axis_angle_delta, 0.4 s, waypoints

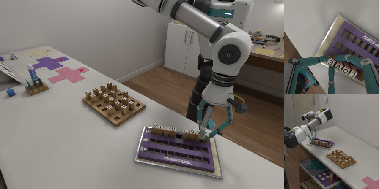R 513 159 56, 2 1 -100, 44 -90 0, 18, tips 0 -15 199, 13 8 200, -14 8 199. Base. Camera 950 221 477, -66 -51 -56, -61 79 0

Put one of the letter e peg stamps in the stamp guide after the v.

position: 0.0 0.0 0.0; gripper: 2.1; thumb: 0.0 -0.3 0.0; index: 0.2 0.1 0.0; middle: -0.1 0.1 0.0
base: 0.0 0.0 0.0
